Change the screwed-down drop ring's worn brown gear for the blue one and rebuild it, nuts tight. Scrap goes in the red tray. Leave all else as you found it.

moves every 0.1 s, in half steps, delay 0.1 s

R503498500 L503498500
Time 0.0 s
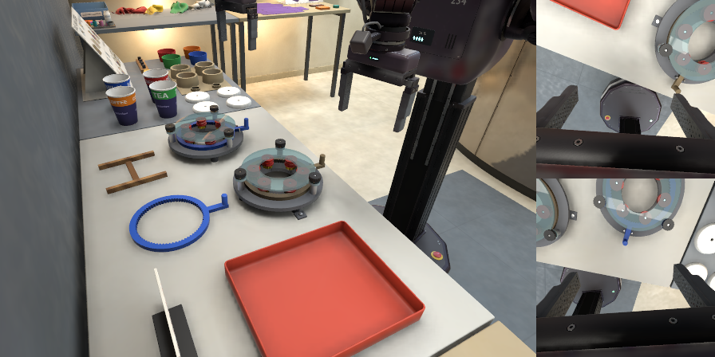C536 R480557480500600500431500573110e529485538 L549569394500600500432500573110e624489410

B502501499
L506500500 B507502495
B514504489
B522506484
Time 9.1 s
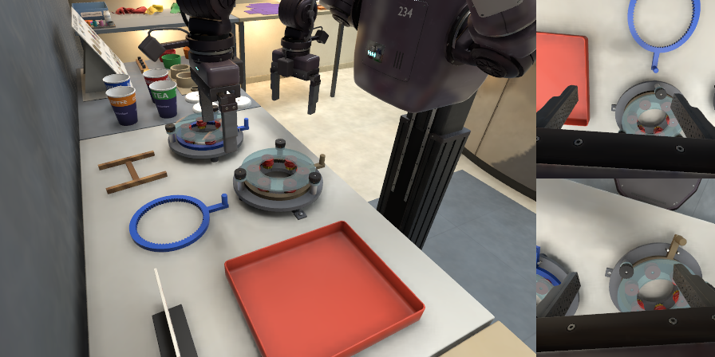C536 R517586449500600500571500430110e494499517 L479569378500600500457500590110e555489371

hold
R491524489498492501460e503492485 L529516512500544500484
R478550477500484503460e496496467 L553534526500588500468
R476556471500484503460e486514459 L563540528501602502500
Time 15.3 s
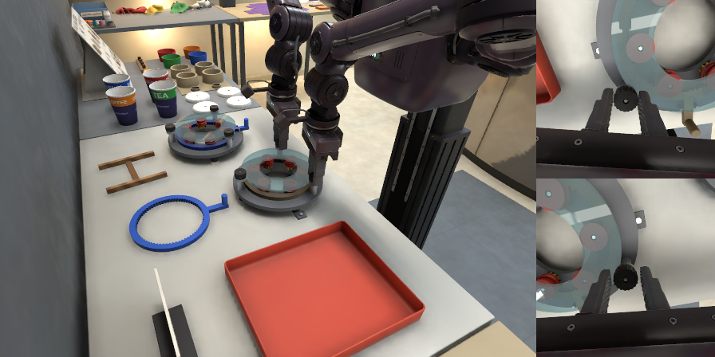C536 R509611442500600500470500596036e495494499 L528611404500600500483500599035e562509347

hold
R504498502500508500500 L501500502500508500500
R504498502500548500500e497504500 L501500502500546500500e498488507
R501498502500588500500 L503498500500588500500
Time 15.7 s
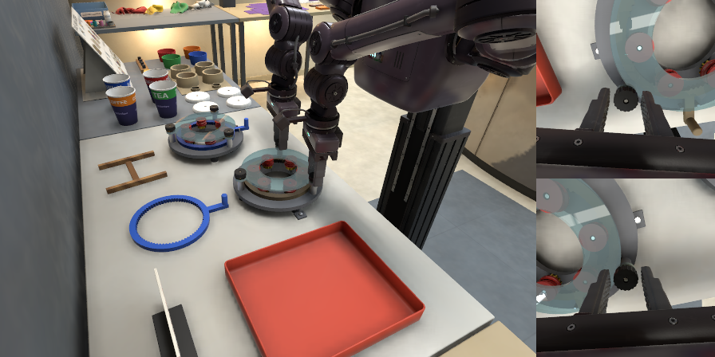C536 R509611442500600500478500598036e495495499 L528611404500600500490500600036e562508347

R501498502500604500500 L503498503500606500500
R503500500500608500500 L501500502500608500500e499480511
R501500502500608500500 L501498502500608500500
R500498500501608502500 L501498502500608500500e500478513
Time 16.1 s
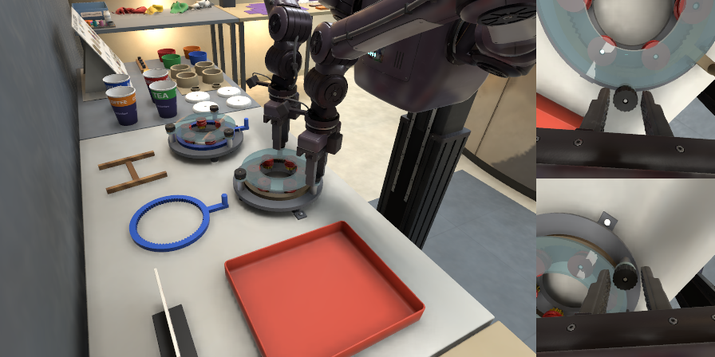C536 R510611442500600500555500584036e493499501 L528611404500600500565500576036e562504350

R502498499501608502500 L503498500501608502500
R503500500498608501500e491518505 L503498500501608502500e502478514
R503498500498608501500 L501498502498608501500
R503498503500608500500 L501500502498608501500
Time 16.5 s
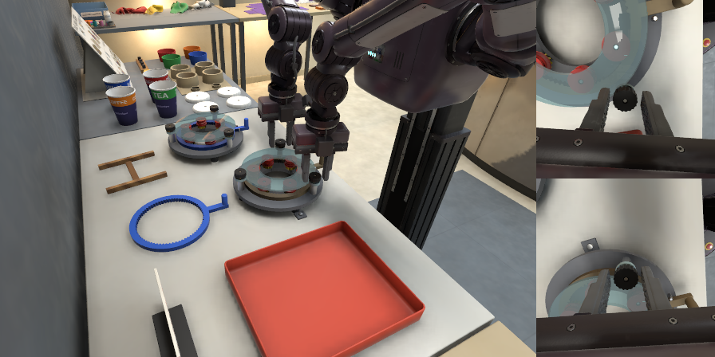C536 R509611442500600500599500515036e491503503 L528611403500600500600500503036e563499352

R501500502500608500500 L503500500500608500500e500480518
R503500500500608500500e494516502 L503498500500608500500
R503498500500608500500 L503498500500608500500
R503498500501608502500 L501498502500608500500e497502500
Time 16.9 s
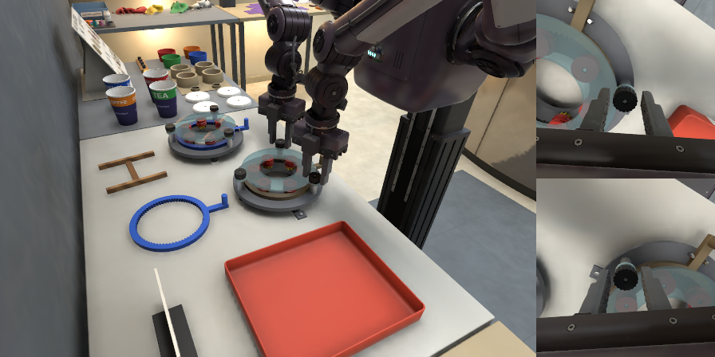C536 R509611442500600500578500437036e489507504 L528611404500600500569500428036e562494357

R501500502501608502500 L500498500500608500500
R502500499498608501500 L502500499500608500500e499502498
R500498500498608501500 L503500500500608500500e499504498
R503498500500608500500 L501498502500608500500
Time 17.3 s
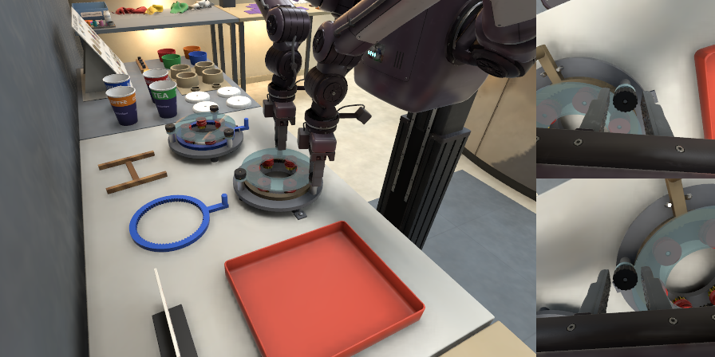C536 R509611442500600500505500400036e487512506 L528611404500600500492500400036e562493357

R504500502500608500500e499508498 L501498502500608500500e499504496
R501500502500608500500e503488495 L503498500500608500500
R500498500500608500500 L503500500500608500500e499500498
R503498500500608500500 L503500500500608500500e500504497
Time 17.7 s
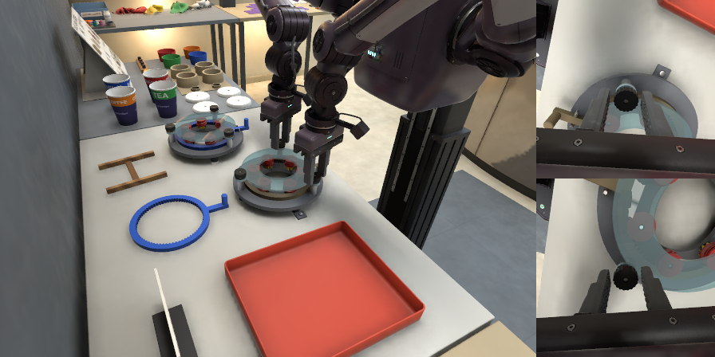C536 R509611442500600500429500429036e487513506 L528611404500600500421500439036e562493357

R503500500500610500500e500502497 L501500502500608500500
R503498500500610500500e502488493 L500498500500608500500e499504496
R503498500500608500500 L503498500500608500500
R503500500500608500500 L503500500500608500500
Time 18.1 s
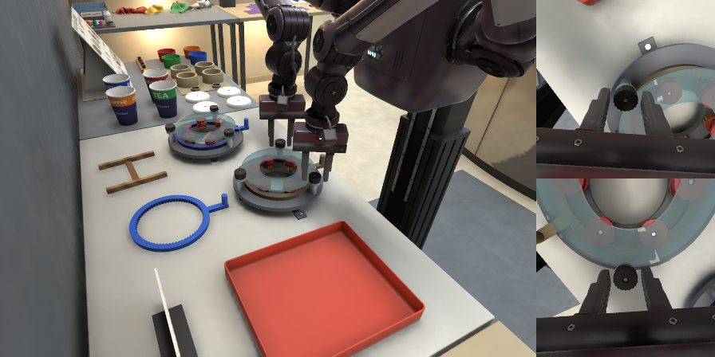C536 R509611442500600500400500506036e487513506 L528611404500600500402500518036e562493357

R501500502500608500500e497516500 L501498502500608500500
R500498503500600500500 L501498502500600500500
R503498500500562500500 L503500500500562500500
hold
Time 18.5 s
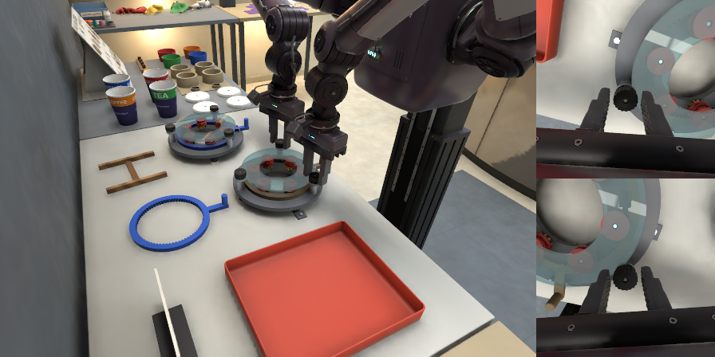C536 R509611442500600500432500573036e486516507 L528611404500600500441500581036e563490360

L503498500500502500500
R501498502500500500473 L503498500500500500473
R501498502
hold
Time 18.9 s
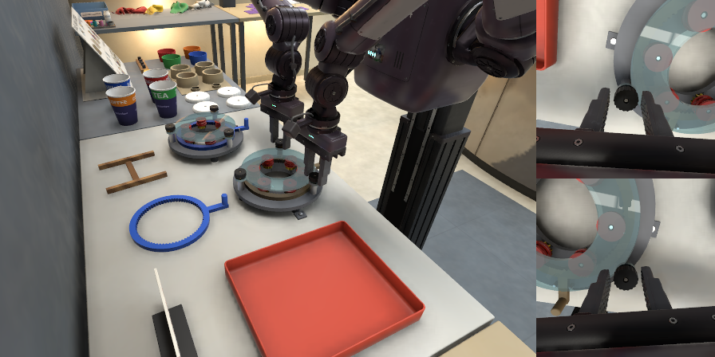C536 R509611442500600500435500576036e486517507 L528611404500600500444500583036e563490361

hold
hold
hold
R503500500500492500500 L502500499500492500500
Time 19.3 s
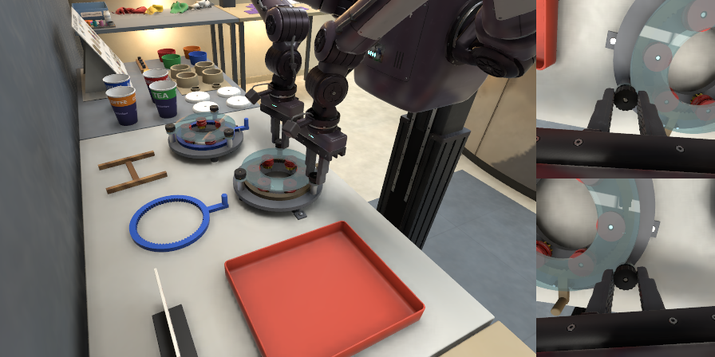C536 R509611442500600500434500576027e486517507 L528611404500600500444500583026e563490361

R503500500500452500500 L502500499500454500500
R503500500500412500500e503484495 L502500499500412500500e498516486
R503500500500396500500 L502500499500394500500
R503500500500392500500 L502500499500392500500
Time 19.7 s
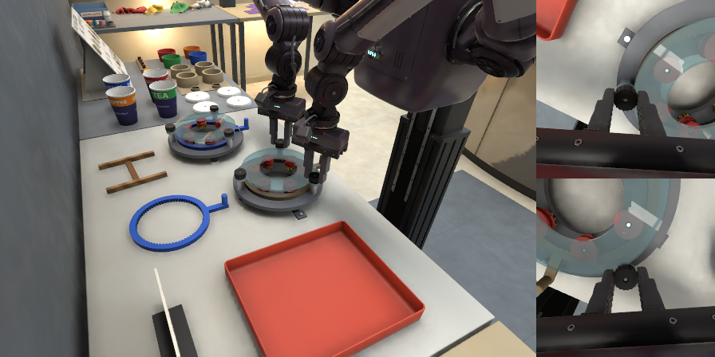C536 R509611442500600500408500539027e487515506 L528611404500600500413500550026e563491359

R503500500500392500500e505482496 L502500499500392500500
R503500500500392500500 L502500499500392500500
R503500500500390500500 L504500499500390500500e500520484
R503500500500390500500 L504500499500390500500
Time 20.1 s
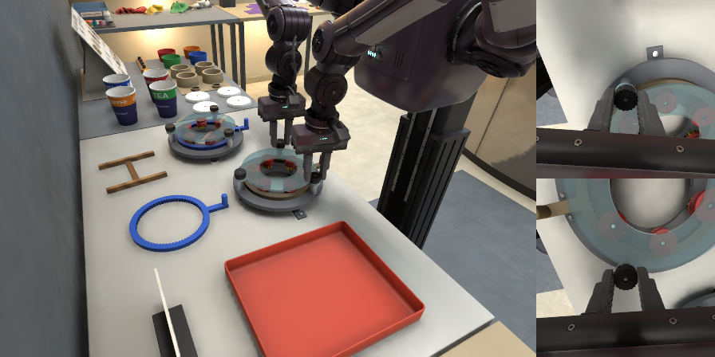C536 R509611442500600500409500458027e488511505 L528611404500600500405500469026e562497355

R503500500500392500500e506480492 L504500499500392500500
R503500500500392500500 L504500499500392500500
R503500500500392500500 L504500499500392500500
R503500500500392500500e508480491 L506500500500392500500e500520487
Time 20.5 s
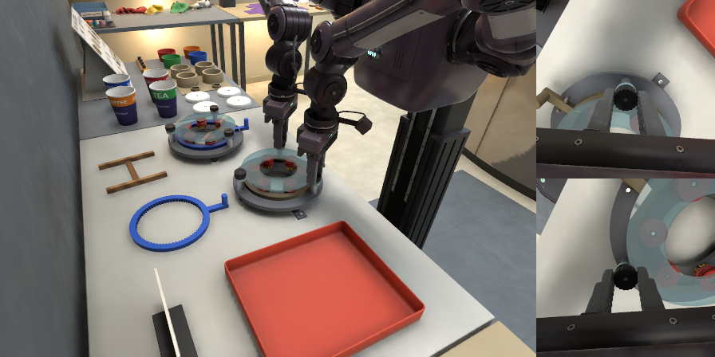C536 R509611442500600500471500404027e489507504 L528611404500600500460500409026e562501351

R501500502500392500500 L506500500500392500500
R503500500500390500500 L506500500500392500500
R501500502500392500500e509482489 L506500500500392500500e501520492
R501500502500392500500 L506500500500392500500
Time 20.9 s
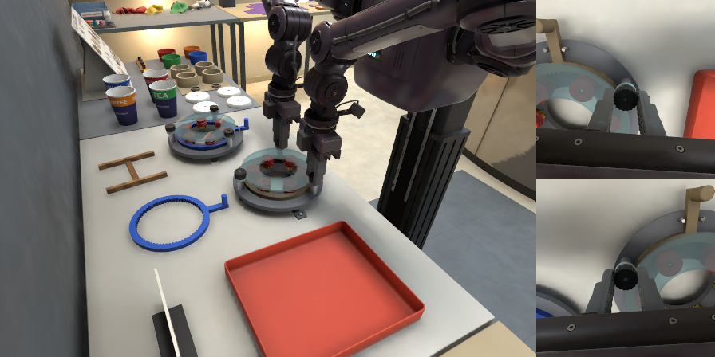C536 R509611442500600500552500414027e491503503 L528611404500600500541500409026e562506348

R503500500500392500500 L504500502500392500500
R501500502501392502500e511480485 L504500502500392500500
R501500502500390500500 L504500502500392500500e496516498
R501500502500392500500 L504500502500392500500
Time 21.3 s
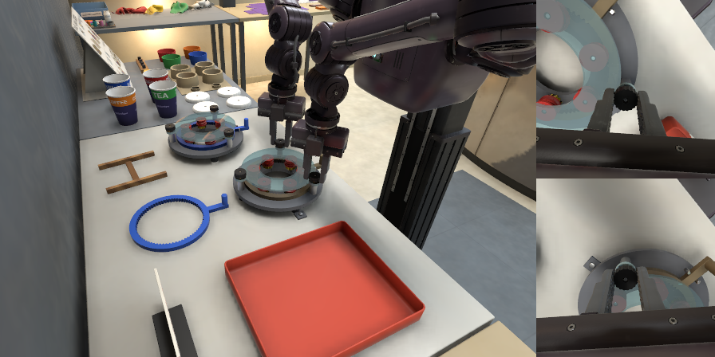C536 R509611442500600500598500481027e493498501 L528611403499600500595501469026e563510346

R501500502501392502500 L504500502500392500500
R503500500501392502500e504496492 L503500503500392500500e495518497
R501500502500392500500 L503500503502392499500e498494504
R501500502500390500500e497504497 L503500503502392499500
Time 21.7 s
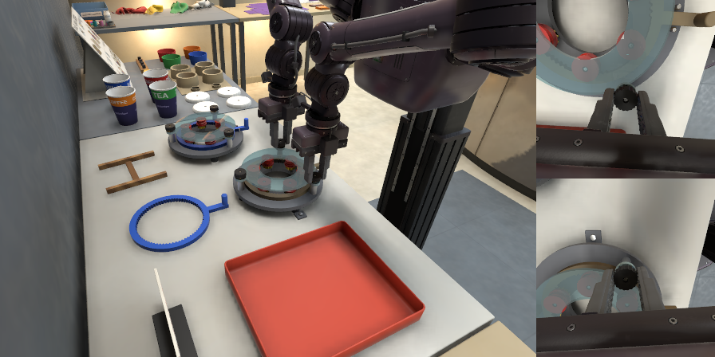C536 R509611442500600500580500560027e495495499 L528611403499600500587501550026e562514345

R501500502500392500500e494508500 L503500503500392500500e499508498
R501500502500392500500 L501500502500390500500
R501500502500392500500 L501500502500390500500
R501500502500400500500 L501500502500400500500e499514496
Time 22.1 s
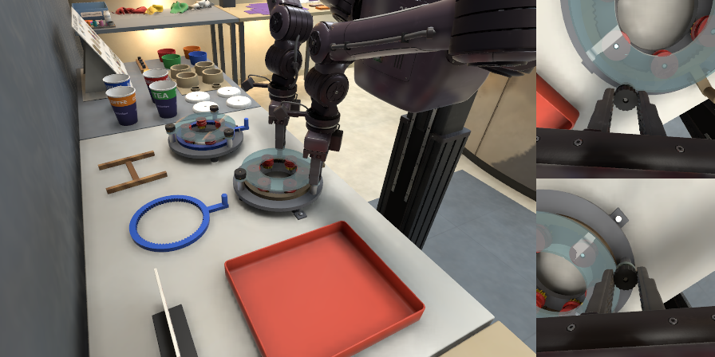C536 R509611442500600500509500600027e496494499 L528611404500600499521501598026e562515345

R501500502500438500500 L501500502500438500500
R501500502500478500500
hold
hold
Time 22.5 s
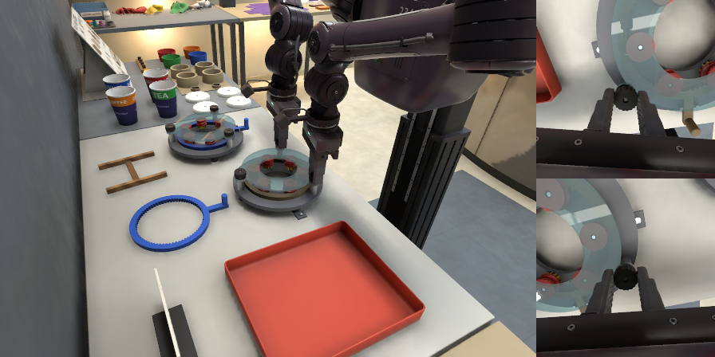C536 R509611442500600500471500596027e498492498 L528611404500600499483501599026e562517344

R501500502500500500510 L501500502501500502510
hold
hold
hold
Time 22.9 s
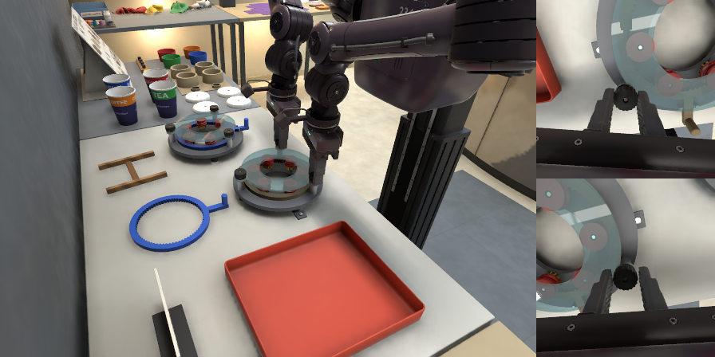C536 R509611442500600500471500596036e498492498 L528611404500600500483500599030e562517344

hold
L503498500
R503498500500508500500 L503498500500508500500
R503498500500548500500 L501498502500546500500
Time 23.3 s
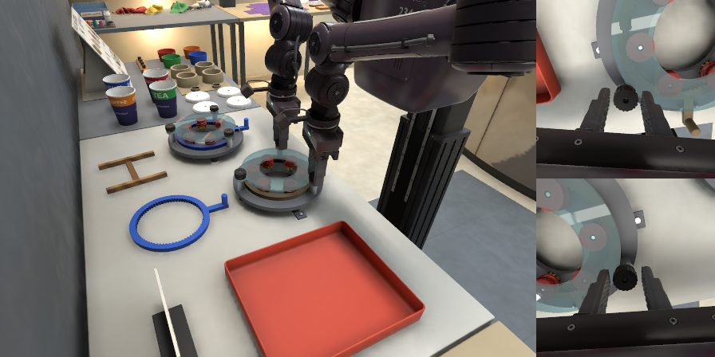C536 R509611442500600500472500596037e498492498 L528611404499600500484500599036e562517344

R503498500500588500500 L501498502500588500500
R501500502500604500500 L501498502500604500500e498480510
R500500500500608500500 L501500502500608500500
R501500502500608500500e490518506 L501500502498608501500
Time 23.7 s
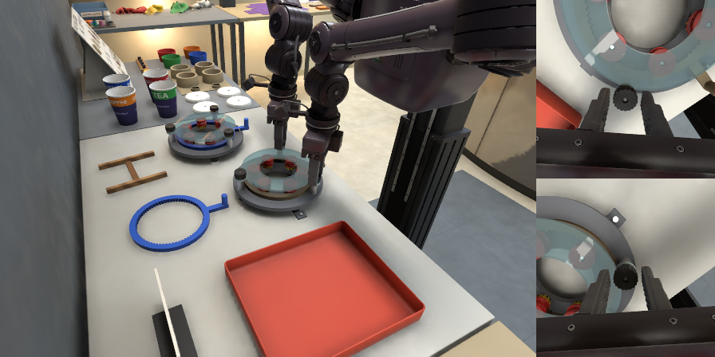C536 R509611442500600500536500593037e495495500 L528611404500600500547500588036e563514345

R501498502501608502500 L503498500498608501500
R503498500501608502500 L503498500500608500500e499478511
R503500500498608501500 L500500500500608500500
R501500502498608501500 L500498500500608500500
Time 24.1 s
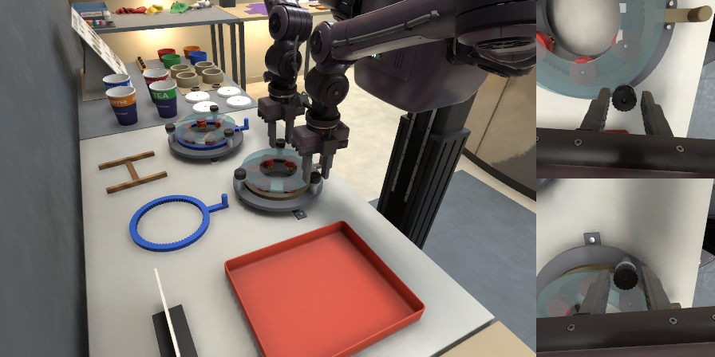C536 R509611442500600500593500536037e493499501 L528611404500600500597500524036e562510346

R501500502500608500500e491520505 L501498502500608500500
R503498500500608500500 L503500500500608500500
R503498500500608500500 L503498500500608500500e499478511
R503500500500608500500 L501498502498608501500
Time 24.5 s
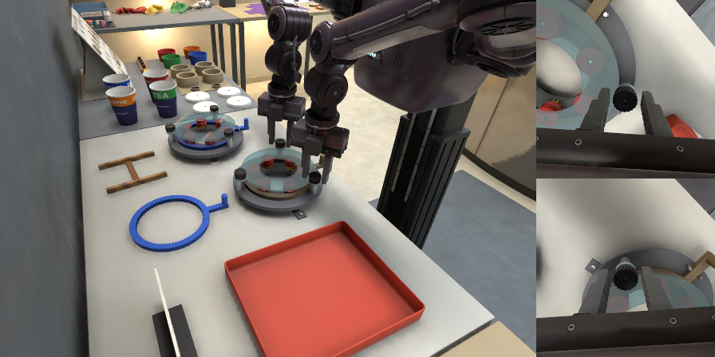C536 R509611442500600500589500454037e490504503 L528611404500600500583500444036e562506348

R501500502501608502500 L501498502498608501500
R501498502501608502500e494516502 L503500500500608500500e500480513
R503498500498608501500 L503500500500608500500
R503500500498608501500 L503498500500610500500
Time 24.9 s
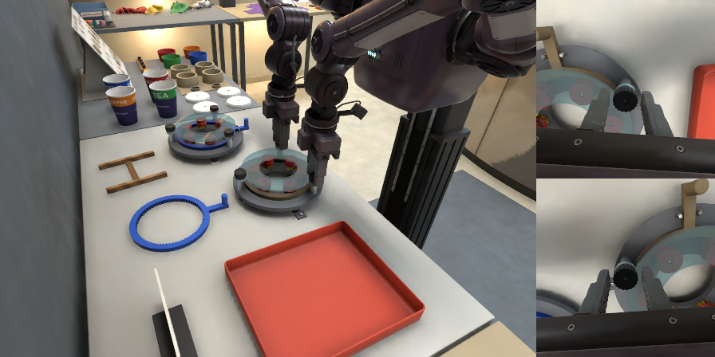C536 R509611442500600500526500403037e489509505 L528611403500600500514500401036e562501351

R503500500500608500500e494516500 L501498502500608500500e500478516
R501498502500608500500 L501500502500608500500
R503498500500608500500 L501500502500608500500
R501500502500610500500e496510498 L501498502500608500500e501478517
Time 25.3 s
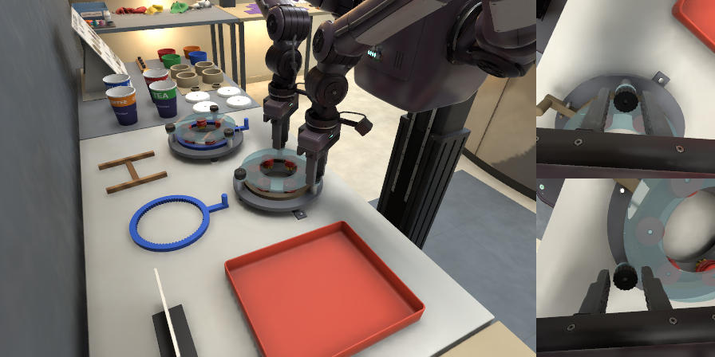C536 R509611442500600500446500416037e487512506 L528611404500600500435499424036e562497355

R502500499500610500500e504490492 L503498500500608500500
R503498500500608500500 L503498500500608500500e500496503
R503498500500608500500 L503498500500608500500
R501500502500608500500e499502498 L500500500500608500500e499504498
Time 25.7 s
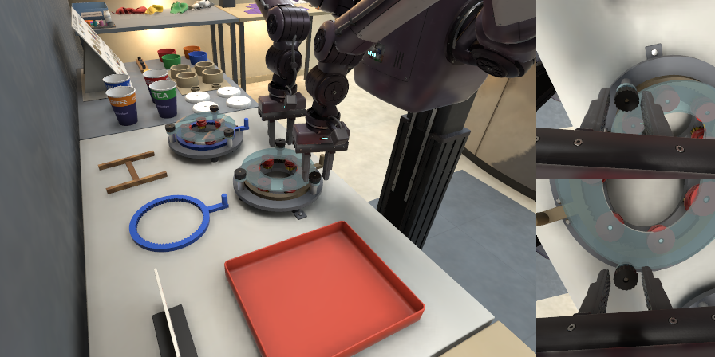C536 R509611442500600500401500485037e487513506 L528611404500600500400500497036e563493357

R501500502500608500500e503488495 L500500500500608500500e499506496
R503498500500608500500 L503498500500608500500
R503498500500600500500 L503498500500600500500
R501498502500562500500 L501498502500562500500
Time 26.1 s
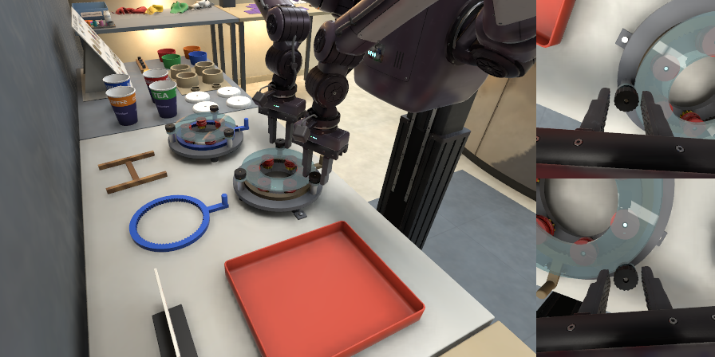C536 R510611442500600500422500562037e487513506 L528611404500600500430500571036e563492358

hold
R502500499500502500500 L503500500500504500500
R502500499500500500473 L503500500500500500473
Re502494499
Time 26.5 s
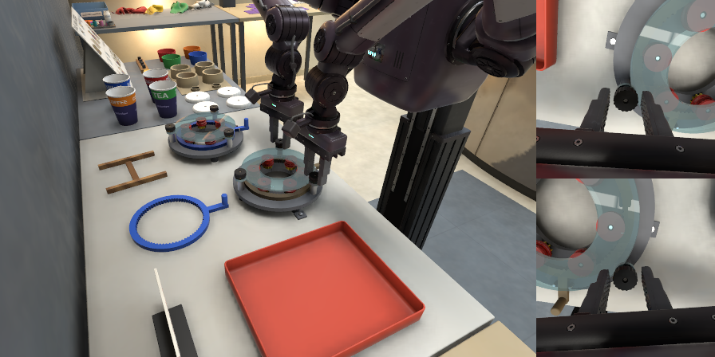C536 R509611442500600500434500575037e486515507 L528611404500600500444500583036e563491359

hold
R504498502
hold
hold
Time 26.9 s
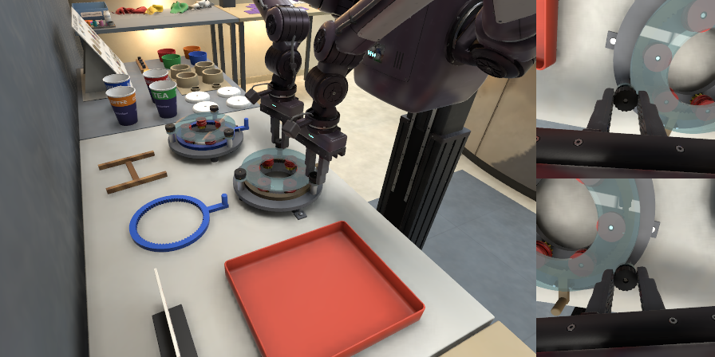C536 R509611442500600500434500575026e487514506 L528611404500600500444500583026e563491359

R503498500500492500500 L503498500500492500500
R503498500500454500500 L503498500500454500500
R503498500500412500500 L503498500500412500500
R503498500500394500500e505484493 L503498500500396500500
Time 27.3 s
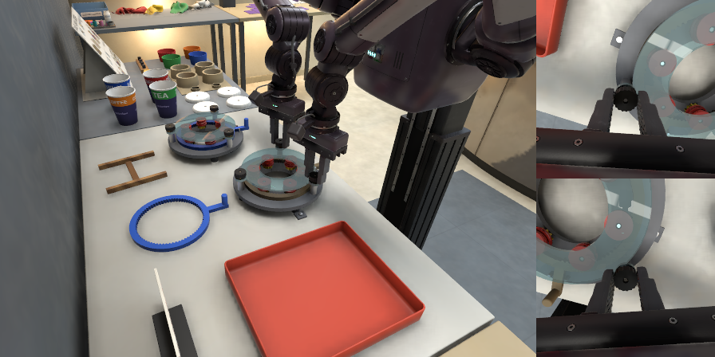C536 R509611442500600500418500557026e487514506 L528611404500600500425500566026e563492358

R501498502500392500500 L503498500500394500500
R501498502500392500500e506480495 L503498500500392500500e497520487
R501498502500392500500 L503498500500390500500
R501498502500392500500e508480494 L503498500500392500500
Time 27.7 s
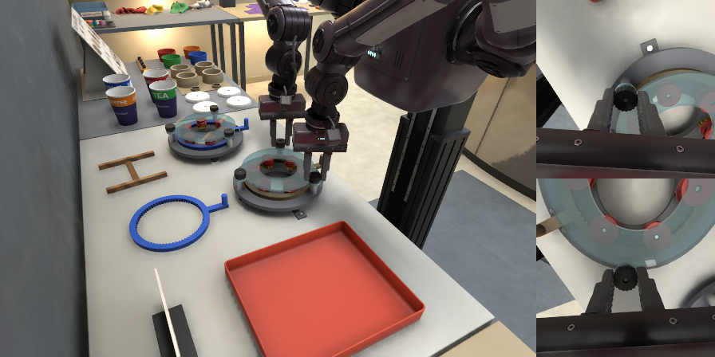C536 R509611442500600500403500477026e488510505 L528611404500600500401500490026e562497354

R501498502500392500500 L504498499500392500500
R501498502500392500500 L504498499500392500500e500520487
R501498502500392500500 L504498499500392500500
R501498502500392500500e509482489 L504498499500392500500
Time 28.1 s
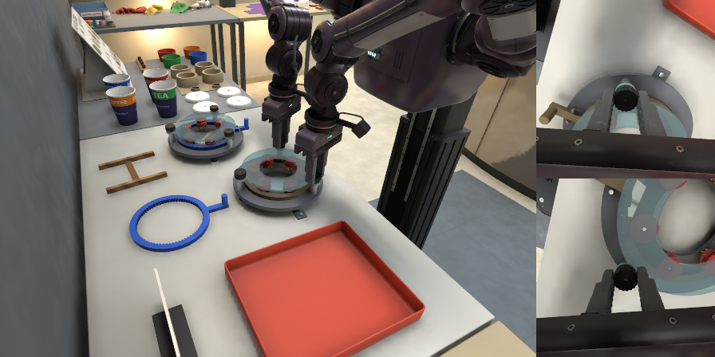C536 R510611442500600500452500412026e490506504 L528611404500600500441500419026e562502351

R501498502500392500500 L506498500500390500500
R501498502500392500500e509478489 L506498500500392500500e501520492
R500498500502392499500 L506498500500392500500
R500498500500392500500 L504498502500392500500
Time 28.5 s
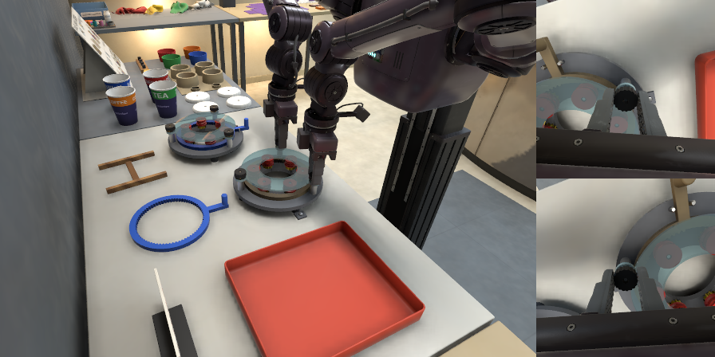C536 R510611442500600500533500406026e492501503 L528611404500600500521500402026e562506348

R500498500501392502500e512480487 L504498502500392500500e498516491
R500498500500392500500 L504498502500392500500
R500498500500392500500e514478486 L504498502500392500500
R502498499500392500500 L504498502501392502500
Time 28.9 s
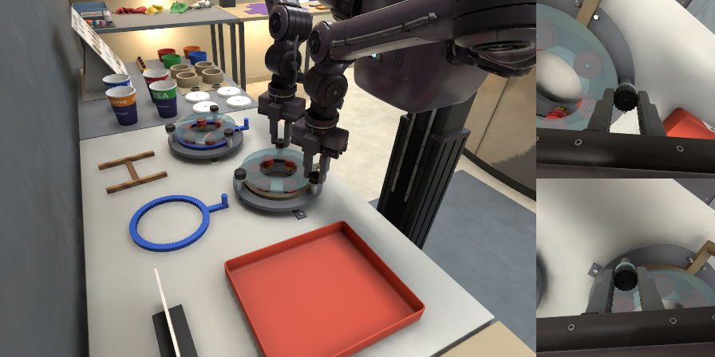C536 R509611442500600500592500461026e494497501 L528611403500600500587500450026e562511346

R502498499500392500500e500498494 L504498502501392502500e502516493
R502498499500392500500 L504498502501392502500e501496502
R502498499500392500500e503496495 L503498503501392502500e500492503
R502498499500390500500e496506501 L503498503501392502500
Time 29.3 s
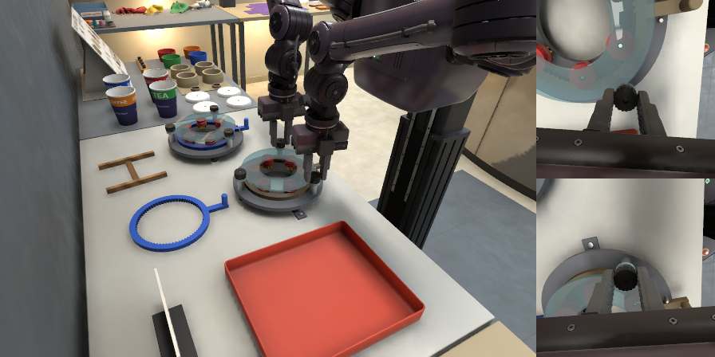C536 R509611442500600500591500542026e496494499 L528611403500600500595500531026e562513345

R503498500500390500500 L503498503500392500500
R503498500500392500500e500500497 L503498503500392500500e500496503
R503498500500392500500e497504500 L501498502500392503500e500488506
R503498500500392500500 L501498502498392501500
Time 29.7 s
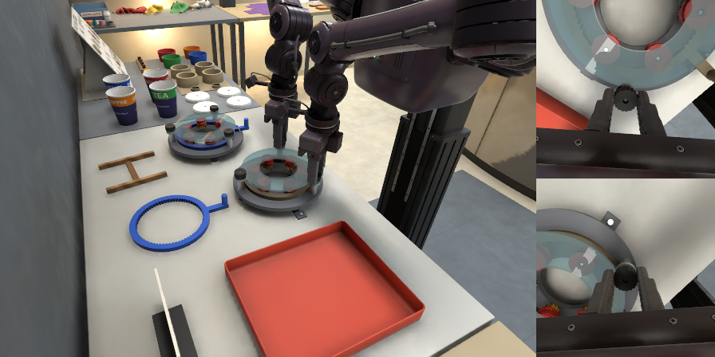C536 R509611442500600500530500596026e496494499 L528611404500600500541500591026e562513345

R503498500500398500500 L501498502500398500500
R503498500500438500500 L501498502500438500500e499508498
R503498500500480500500 L503498500498480501500
hold
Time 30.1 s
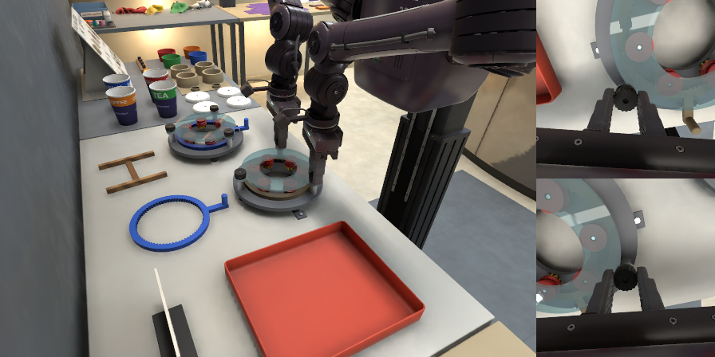C536 R509611442500600500472500596026e497492498 L528611404500600500484500599026e562515345

hold
R503498500500500500510 L503498500500500500510
hold
hold
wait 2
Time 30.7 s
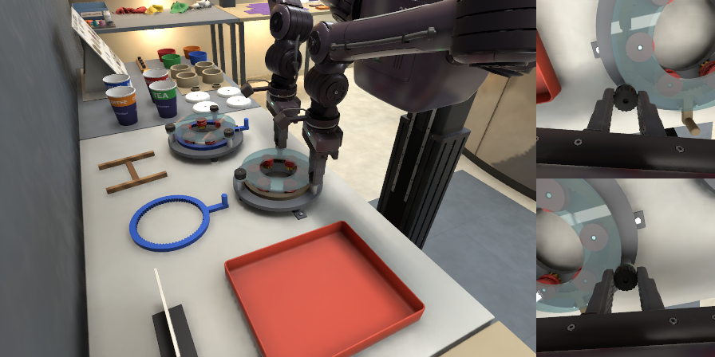C536 R509611442500600500471500596030e497492498 L528611404500600500483500599026e563515344

hold
R501500502500508500500 L501500502500508500500
R501500502500546500500 L501500502500546500500
R501500502500588500500 L501498502500586500500e498486507
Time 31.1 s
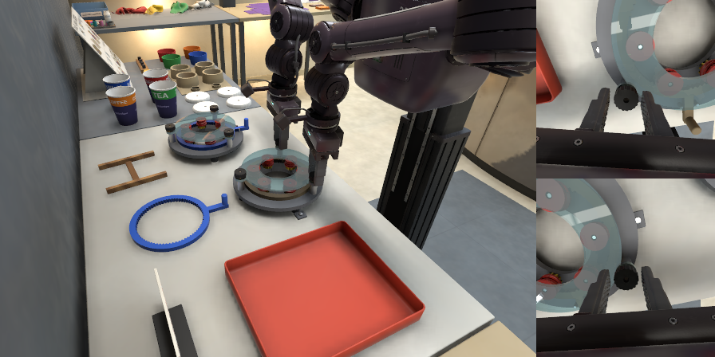C536 R509611442500600500473500596036e497492498 L528611404500600500486500599036e563515344

R501498502500604500500 L501498502498604501500
R501498502500608500500e488520507 L501498502498608501500
R501500502500608500500 L501498502500608500500
R501500502500608500500 L502498499500608500500e501478510
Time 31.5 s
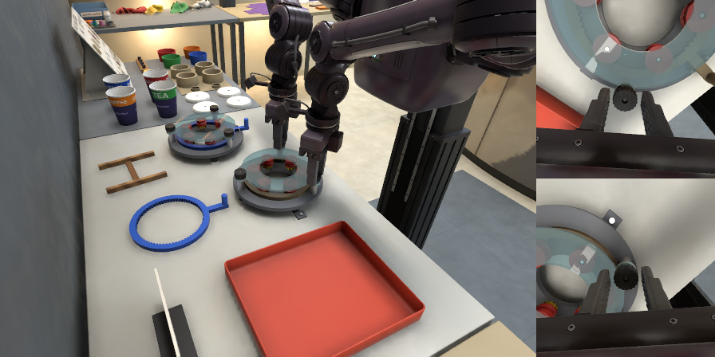C536 R509611442500600500546500589036e494497500 L528611404500600500556500583036e562511346

R503498500500608500500 L500500500500608500500
R503498500500608503500 L501500502500608500500
R501500502500608503500e493518504 L503498500500608500500e499482511
R503500500500608500500 L503498500500608500500
